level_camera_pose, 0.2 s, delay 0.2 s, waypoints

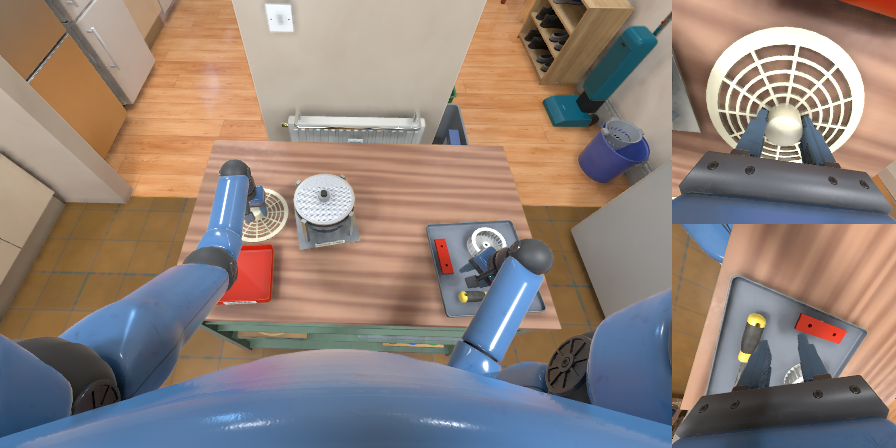R 367 784 279, -11 98 17, -58 -20 79, 39. L -264 850 524, 0 100 10, -100 1 -9, 46. Base. Head -1 61. Camera 873, 0 87 49, 100 0 0
R592696320489598517442480579039 L434713381500600510400501491046 B500500500 E500500

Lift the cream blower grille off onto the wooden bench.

R601696315496600509466490593039 L434713381500600510400501491036 B501500500
